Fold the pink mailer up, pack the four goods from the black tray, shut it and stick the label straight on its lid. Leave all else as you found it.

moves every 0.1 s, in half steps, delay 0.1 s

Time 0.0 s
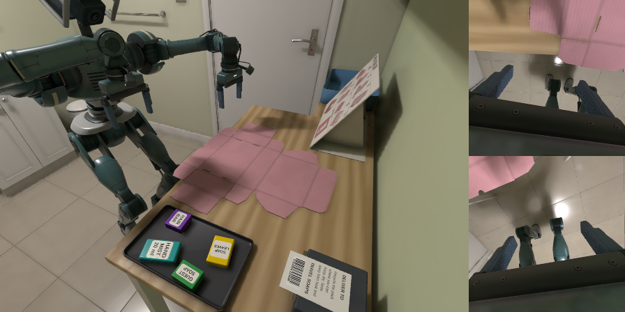C537 R418587408500600500441500419110e355543368 L492606474500600500440500420110e475560548

hold
B502498502
B506494507
B511489514
B517483522
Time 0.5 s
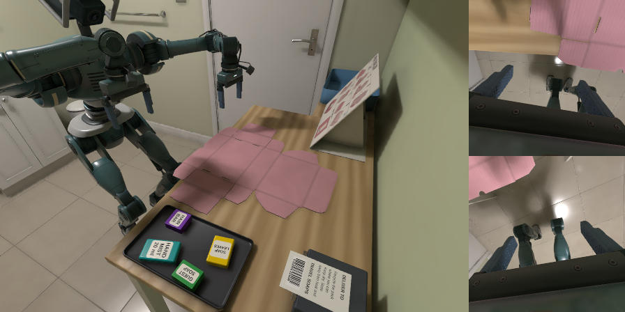C537 R419587407500600500442500419110e357543366 L493605474500600500441500420110e475560547

B523477528
B527473534
B531470538
B534468541
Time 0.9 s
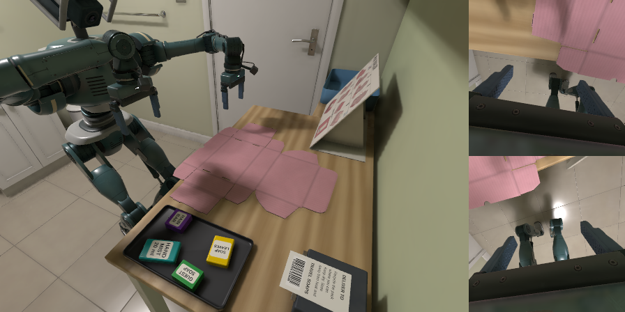C537 R428587399500600500449500414110e368543354 L496605472500600500448500415110e472560544

B536466544
B536465545
B536465545
B535466543
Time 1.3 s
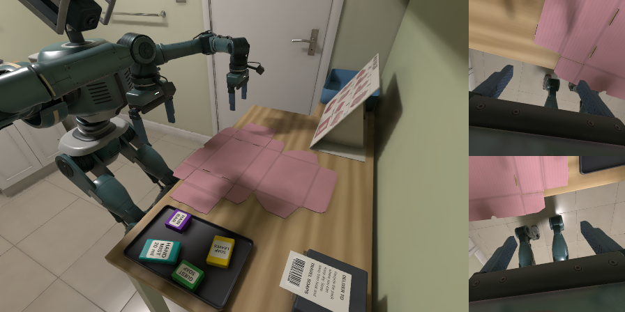C537 R444587388500600500461500408110e389543337 L501606470500600500459500409110e468560538

B533468540
B530471536
B525475532
B520480526
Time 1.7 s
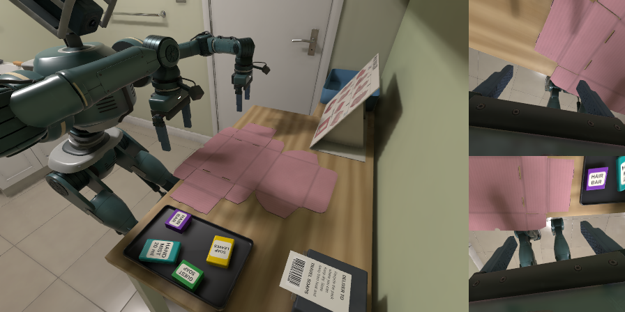C537 R459587380500600500472500404110e411543323 L506606468500600500470500405110e466560532

B515485519
B510491512
hold
hold
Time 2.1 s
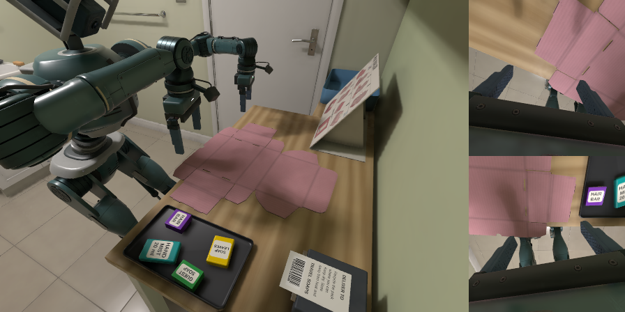C537 R465587378500600500476500403110e423543317 L509606468500600500475500403110e464560529

hold
hold
hold
hold
R485496560533526512470 L531502482498516500470
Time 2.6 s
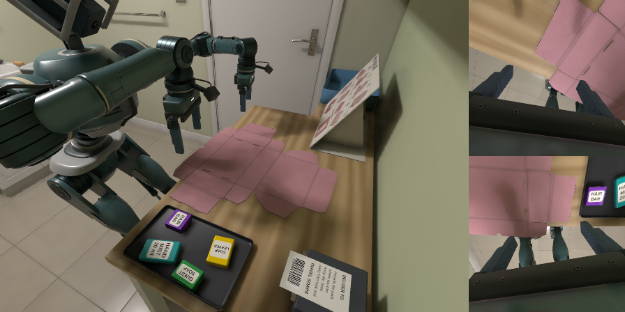C537 R465587378500600500476500403110e423543317 L508606468500600500475500403110e464560529

R471486620564554524500 L562506465494532503500
R470470636574568536500e507534495 L571522458493540504500
R476452629572570545500e503528493 L561536466494538503500
R486434615567570552500e501524494 L537528481496524501500
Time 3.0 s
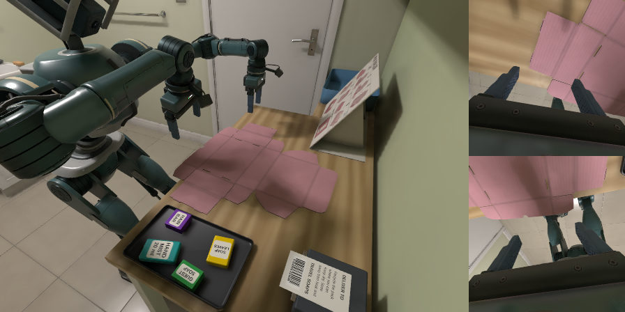C537 R461584397491593536446526420089e424548316 L518607462498600497458496409086e470561521

R495422601564568557500
R506412584561566563500 L502500500
R518408570558564568500
R533408553555560573500
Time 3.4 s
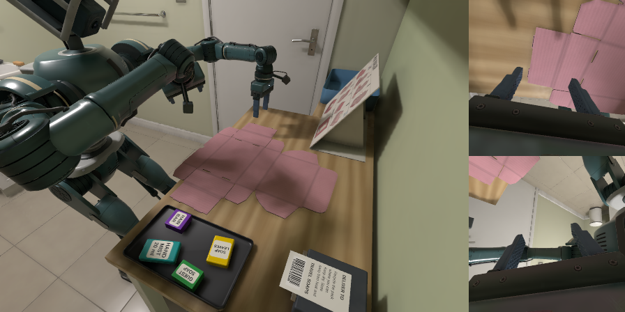C537 R459568419488561578407521469080e425552315 L523611460497600495448494415080e472563516

R542412539553556575500e495508493
R553418522552554577500e490502490
R561426508550552580500
R570436494551550582500
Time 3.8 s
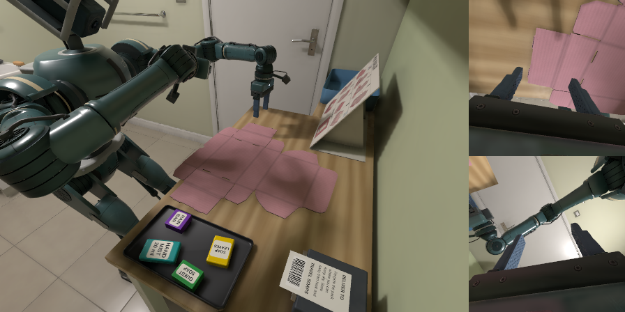C537 R468550427503523597405471510080e424554314 L523611460497600495448495414080e472562516

R577446485551548582500
R580460472551546584500
R581474464551544584500
R581490454551544584500
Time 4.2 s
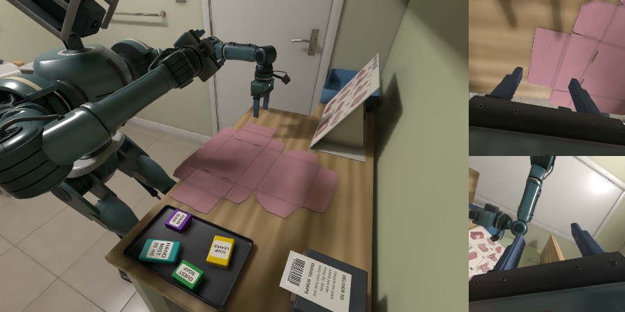C537 R483538425531498595446418516080e422553313 L523611460497600495448495414080e472562516

R579504448549544584500
R574522441551544584500
R569538436551544582500
R560556431551544582500
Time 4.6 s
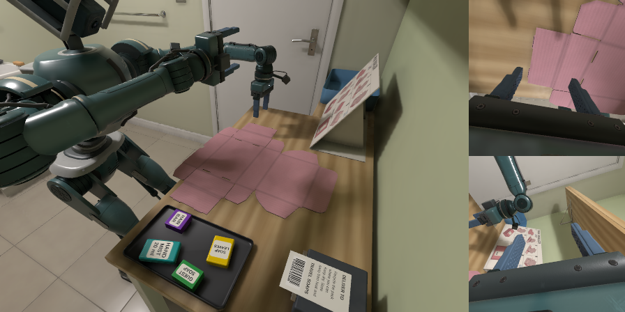C537 R500539414563495578506401488080e419547312 L523611460497600495448495414080e472562516

R549566429551546582500
R535580430551548582500
R523590430549550582500
R505602430546554581500
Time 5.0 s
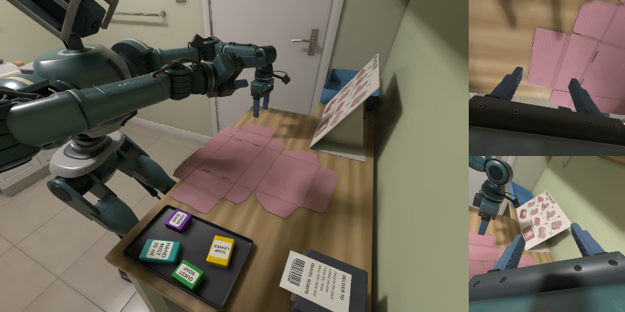C537 R511552399583514554548431445080e417542312 L523611460497600495448495414080e472562516

R488608431542556579500
R469612435540558580500
R453612438538560580500e496496499
R432614442532562581500e493496497
